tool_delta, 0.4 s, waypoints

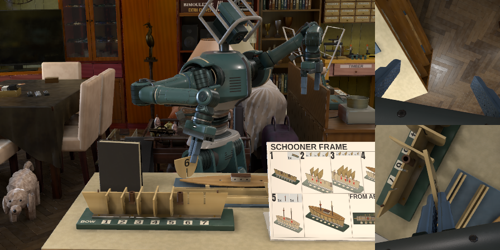R 8 490 1456, -27 94 -20, -61 -1 80, 4. L 518 350 1942, 0 100 0, 64 0 77, 110. Base. Camera 667, 0 25 97, 100 2 0

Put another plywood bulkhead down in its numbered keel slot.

R530472503517500453496 L500500500 B500500500
